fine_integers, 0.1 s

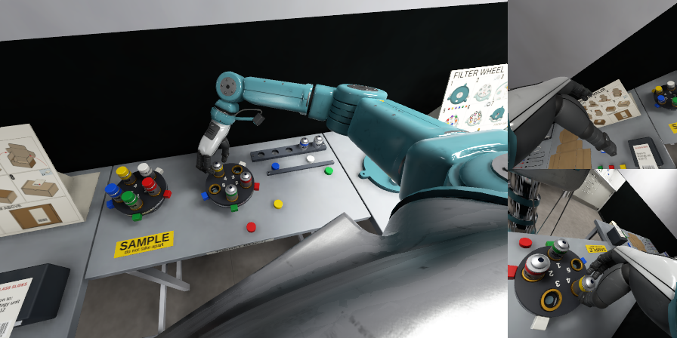R 469 -131 121, 0 0 -100, -29 96 0, 38, tips 15 20 124, 24 73 125, 6 73 126. L 446 351 529, 0 0 -100, -100 0 0, 96, tips 15 12 123, 21 -106 124, 4 -106 125. Base. Head -31 54. Camera 104 -38 589, 51 -31 -81, -52 -85 0
46921,-13128,12106,-4604,31027,14,3792,1498,2008,12399,2377,7288,12519,640,7312,12554,44578,35057,52866,22201,-22204,-12,9600,1515,1199,12309,2120,-10565,12424,411,-10619,12530,0,0,0,-5456,9386

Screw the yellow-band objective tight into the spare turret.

46886,-12987,12106,-12354,28836,33,3829,1511,1985,12401,2376,7321,12492,640,7319,12550,44576,35092,52853,22192,-22200,-3,9600,1515,1199,12309,2120,-10565,12424,411,-10618,12530,-16,-11,-3,-5428,9384
